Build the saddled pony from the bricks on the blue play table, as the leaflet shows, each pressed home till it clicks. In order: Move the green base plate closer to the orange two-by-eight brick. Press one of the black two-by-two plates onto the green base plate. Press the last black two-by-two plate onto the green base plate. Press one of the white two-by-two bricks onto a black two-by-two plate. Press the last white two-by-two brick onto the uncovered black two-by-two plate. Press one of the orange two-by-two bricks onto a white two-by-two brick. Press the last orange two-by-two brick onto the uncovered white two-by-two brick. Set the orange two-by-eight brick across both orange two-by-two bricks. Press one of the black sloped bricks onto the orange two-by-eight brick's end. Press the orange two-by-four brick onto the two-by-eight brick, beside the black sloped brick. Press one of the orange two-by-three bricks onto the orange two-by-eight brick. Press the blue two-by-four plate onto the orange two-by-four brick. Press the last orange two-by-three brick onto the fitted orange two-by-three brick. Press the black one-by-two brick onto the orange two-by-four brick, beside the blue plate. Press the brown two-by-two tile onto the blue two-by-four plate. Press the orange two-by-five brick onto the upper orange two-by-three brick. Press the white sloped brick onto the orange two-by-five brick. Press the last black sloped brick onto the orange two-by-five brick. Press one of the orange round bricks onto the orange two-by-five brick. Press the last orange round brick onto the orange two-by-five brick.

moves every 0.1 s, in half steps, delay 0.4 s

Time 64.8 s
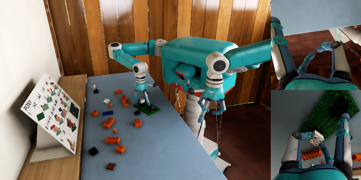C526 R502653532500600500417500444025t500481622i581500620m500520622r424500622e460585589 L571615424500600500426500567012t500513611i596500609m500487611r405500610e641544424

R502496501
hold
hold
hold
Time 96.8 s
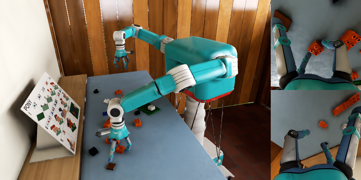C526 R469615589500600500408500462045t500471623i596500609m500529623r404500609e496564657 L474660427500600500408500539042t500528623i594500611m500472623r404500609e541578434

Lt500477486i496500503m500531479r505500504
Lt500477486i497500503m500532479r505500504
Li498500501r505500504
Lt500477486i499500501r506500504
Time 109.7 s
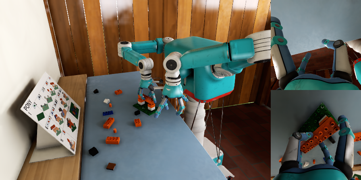C526 R509645523500600500422500437025t500481622i575500622m500520622r424500621e476582587 L534614432500600500437500578046t500530623i596500609m500471623r404500609e601544411

R498498502500498500500
R498498502
R500500502
R500502502
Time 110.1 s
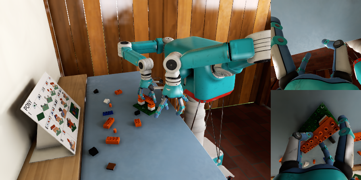C526 R509645523500600500422500437025t500481622i575500622m500520622r424500621e476582587 L534614432500600500437500578046t500530623i596500609m500471623r404500609e601544411

R500504502
R502504500
R502506500
R502510500
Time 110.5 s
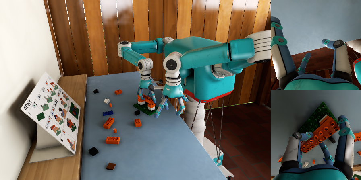C526 R509645523500600500423500437025t500481622i575500622m500520622r424500621e476583588 L534614432500600500437500578046t500530623i596500609m500471623r404500609e601544411

R502518500
R502520500
R502520500
hold
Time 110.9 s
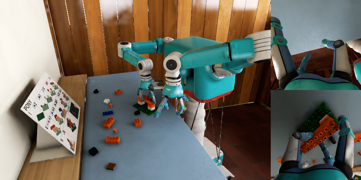C526 R509646523500600499423500437025t500481622i575500622m500519622r424500621e476583588 L534614432500600500437500578046t500530623i596500609m500471623r404500609e601544411

hold
hold
hold
hold
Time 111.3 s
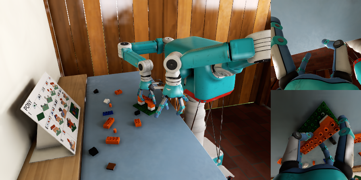C526 R509647523500600499423499437025t500481622i575500622m500519621r424500621e476584588 L534614432500600500437500578046t500530623i596500609m500471623r404500609e601544411

R502510500t500512495m500482492
R502506500t500501500m500499500
R502502500t500499500m500501500
R502500500t500498500m500502500
R502498500t500497500m500503500
Rt500494500i506500497m500506500r494500497
Rt500493501i512500494m500506501r489500494
Ri514500492m500505501r488500493
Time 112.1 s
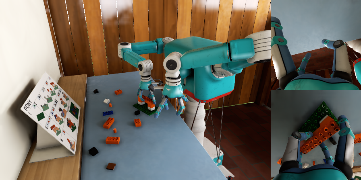C526 R509647523500600500423500437029t500479622i575500622m500522622r424500621e476584588 L534615432500600500437500578046t500530623i596500609m500471623r404500609e601544411

Ri513500491r489500493
Ri508500493r491500494
R500494502t500499500i506500495r493500494
R493476507i506500495m500501500r495500496
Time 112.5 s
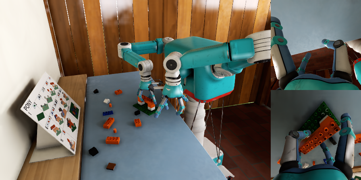C526 R509647523500600500423500437041t500473623i584500618m500527622r417500618e476584587 L534614432500600500437500578046t500530623i596500609m500471623r404500609e601544411

R479458517i505500496
R454456535500502500500r497500497
R428464553502504500500r498500498
R410476566502506500500
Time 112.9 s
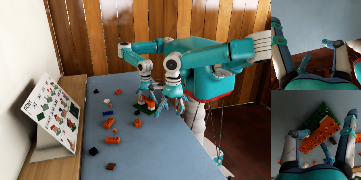C526 R509647523500600500423500437044t500471623i592500612m500529623r406500611e476584588 L534614432500600500437500578046t500530623i596500609m500471623r404500609e601544411

R404484569500506500500r498500498
R403492571500506500500e506488590
R403500571500506500500 Le500498500
R401508571500506500500
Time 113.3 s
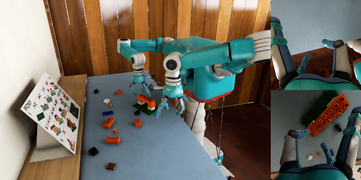C526 R496639532500600500421500438046t500471623i596500609m500530623r405500610e474579599 L534614432500600500437500578046t500530623i596500609m500471623r404500609e601544411

R403512571502506500500
R401508571502506502500
R403512571500506502500
R404512569500506500500e509502530
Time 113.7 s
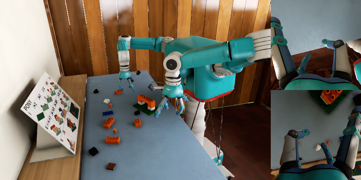C526 R477637546500600500419500442046t500471623i596500609m500530623r405500610e475577618 L534614432500600500437500578046t500530623i596500609m500471623r404500609e600543411

R404512569500506500500
R404510569500506500500
R406510570500506502500
R413510563502506502500
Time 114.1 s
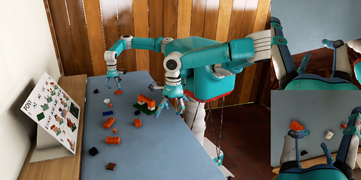C526 R452641563500600500416500446046t500471623i596500609m500530623r405500610e478579630 L534614432500600500437500578046t500530623i596500609m500471623r404500609e601544411

R422510556502506500500
R436510546500508500500
R449510538500508502500
R470512523
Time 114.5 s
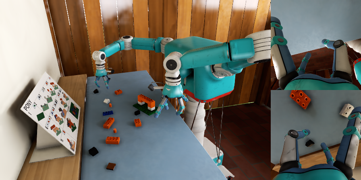C526 R433644577501600499414500450046t500471623i596500609m500530623r405500610e478581633 L534614432500600500437500578046t500530623i596500609m500471623r404500609e601544411

R484512512
R493508505
hold
R502500500
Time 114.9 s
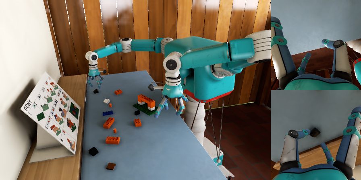C526 R418647587501600500411500454046t500471623i596500609m500530623r405500610e477585628 L533614432500600500437500578046t500530623i596500609m500471623r404500609e601544411

hold
hold
hold
R500508500500498500500
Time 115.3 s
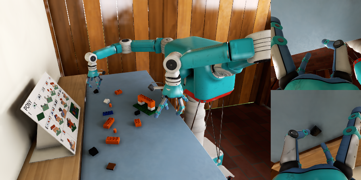C526 R415649588500600500411500455046t500471623i596500609m500530623r405500610e476586627 L534614432500600500437500578046t500530623i596500609m500471623r404500609e601544411

R500522502500496500500
R500530502500496500500
R500532502
R500528500e499512494
R502524500e497510493
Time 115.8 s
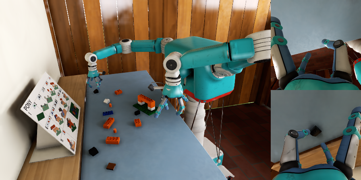C526 R415650588500600500411500454046t500471623i596500609m500530623r405500610e476587627 L534614432500600500437500578046t500530623i596500609m500471623r404500609e601544411

R502518500e499506496
R502512500
R500504500
hold
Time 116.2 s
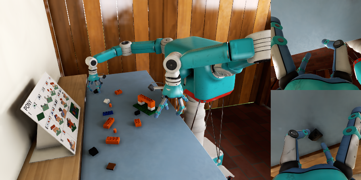C526 R415658589500600500412500453046t500471623i596500609m500530623r405500610e476590625 L534615432500600500437500578046t500530623i596500609m500471623r404500609e601544411

hold
hold
Rt500508500m500492500r498500498
Rt500512500m500488500
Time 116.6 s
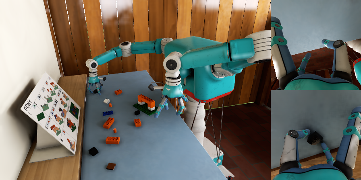C526 R415661589500600500412500453046t500471623i596500609m500530623r405500610e476592625 L534614432500600500437500578046t500530623i596500609m500471623r404500609e601544411

Rt500512500m500488500
Rt500504498m500495498r499500499
Rt500510494i498500502m500484492r501500500
Rt500519489i496500504m500473483r502500502
Rt500522487i494500505m500469479r504500503
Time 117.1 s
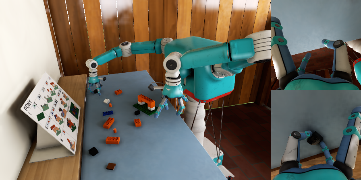C526 R415661589500600500412500453030t500479623i596500609m500522623r405500610e476592625 L534614432500600500437500578046t500530623i596500609m500471623r404500609e601544411

Ri494500505m500471481r504500503
Ri495500504r505500503
Ri495500504r506500504
Ri496500503m500470480r506500504
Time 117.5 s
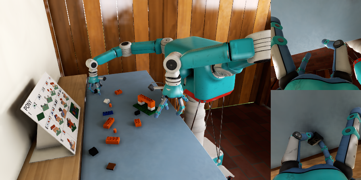C526 R415661589500600500412500453023t500482622i594500611m500519622r409500613e476591625 L534614432500600500437500578046t500530623i596500609m500471623r404500609e601544411

Ri497500502r506500503
hold
R509498508i499500501r504500502
R525494518i498500501r505500502
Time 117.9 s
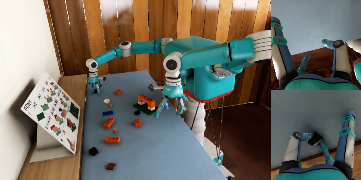C526 R415661589500600500412500453022t500483621i587500616m500519622r415500617e476591625 L534614432500600500437500578046t500530623i596500609m500471623r404500609e601544411

R533494522
R529500519t500518489i499500500m500469478
R518506511
R507506505
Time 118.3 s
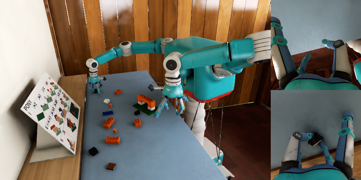C526 R416661590500600500412500453022t500484621i585500617m500519622r421500620e476591626 L533615432500600500437500578046t500530623i596500609m500471623r404500609e601544411

hold
R504506503
Rt500517490i505500497
hold
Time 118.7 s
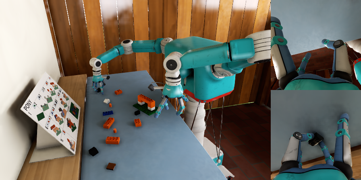C526 R421661593499600500412499453022t500485620i580500621m500520622r424500621e479590634 L534614432500600500437500578046t500530623i596500609m500471623r404500609e601544411

hold
R504504503t500509496i501500500m500482491
R504502503t500501500i497500502m500499500
R504500503t500499500m500501500
R502496502t500498500m500503500
Rt500497500m500503500
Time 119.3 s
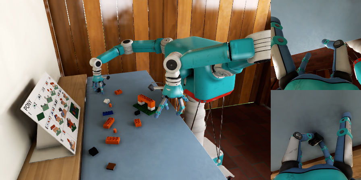C526 R421661593499600499412499453022t500485620i584500618m500520622r424500621e479590634 L534615432500600500437500578046t500530623i596500609m500471623r404500609e601544411

R502494500t500497500i501500500m500503500r499500499
R502474500t500497500i503500498r496500498
R500450500t500496501i506500496m500502500r488500494
R500440500t500496501i511500493r488500493
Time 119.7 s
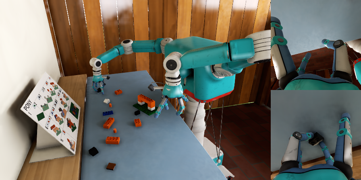C526 R421661593500600500412500453026t500483621i581500620m500522623r424500621e479589634 L534615432500600500437500578046t500530623i596500609m500471623r404500609e601544411

R502444500t500496501i509500494r487500492
R502464500t500497501i510500492r490500493
Ri506500495r493500495
Ri505500495r497500497
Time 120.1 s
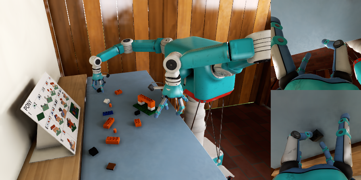C526 R421655593500600500412500453033t500479621i582500620m500525623r420500619e479587635 L534614432500600500437500578046t500530623i596500609m500471623r404500609e601544411

Ri503500497
Rr498500498
Ri502500499r498500498
Rr498500498
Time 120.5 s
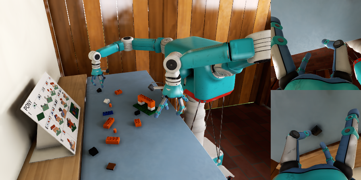C526 R421648593500600500412500453037t500475623i593500612m500525623r405500610e479584636 L534614432500600500437500578046t500530623i596500609m500471623r404500609e601544411

Rr498500498
R502498500500496500500t500496500m500504500r498500498
R502498500500480500500r498500498
R504500503500460500500
R504500503500440500500r498500498
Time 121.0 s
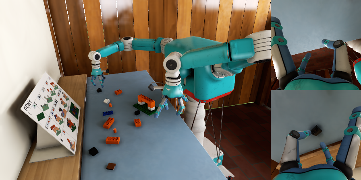C526 R421648593500600500412500453038t500474623i597500608m500526623r407500612e479584636 L534614432500600500437500578046t500530623i596500609m500471623r404500609e601544411

R502498502500424500500r498500498e500496500
R502500500500416500500
R504498501500416500500
R504500503500416500500
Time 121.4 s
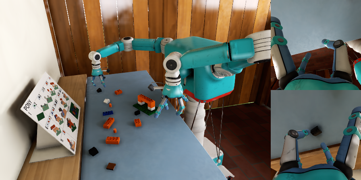C526 R421649593500600500424500435045t500471623i596500608m500529623r409500613e479584636 L534614432500600500437500578046t500530623i596500609m500471623r404500609e601544411

R502500502500416500500r496500497
R502500500502416500500
R502498500502420500500
R504496501500440500500r497500497e498496500
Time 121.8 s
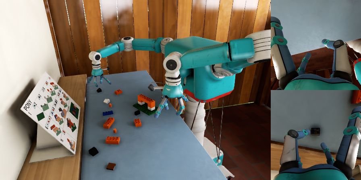C526 R422649593500600500477500403045t500470623i596500608m500529623r410500614e480584636 L534614432500600500437500578046t500530623i596500609m500471623r404500609e601544411

R504498501500464500500r497500497
R502496500500484500500r497500497
hold
hold
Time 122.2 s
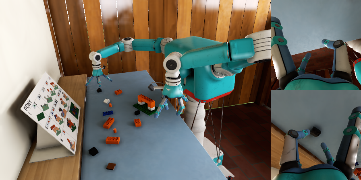C526 R422649593500600500536500407045t500470623i596500608m500529623r407500611e480586636 L534615432500600500437500578046t500530623i596500609m500471623r404500609e601544411

R502514500500494500500
R502530502500488500500
R500536502
R500532502
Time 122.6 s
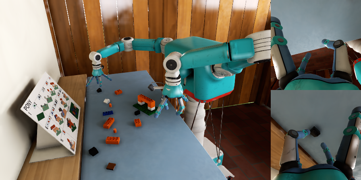C526 R422649594500600500546500411045t500470623i596500608m500529623r407500611e480585637 L534614432500600500437500578046t500530623i596500609m500471623r404500609e601544411

R502524500
R502516500
R502508500
hold
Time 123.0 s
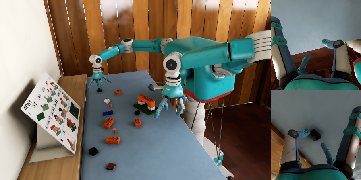C526 R422656594500600500551500414045t500470623i596500608m500529623r407500611e480588636 L533614432500600500437500578046t500530623i596500609m500471623r404500609e601544411

hold
hold
Rt500508500m500492500r497500497
Rt500511500m500489500
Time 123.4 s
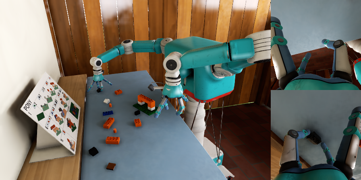C526 R422660594500600500551500414045t500470623i596500608m500529623r407500611e479590635 L534614432500600500437500578046t500530623i596500609m500471623r404500609e601544411

Rt500512500m500489500
Rt500503499m500496499
Rt500509495i498500502m500485493r498500499
Rt500518489i496500504m500473483r501500501
Rt500523486i494500505m500468478r504500503
Rt500522487i494500505m500469480r506500504
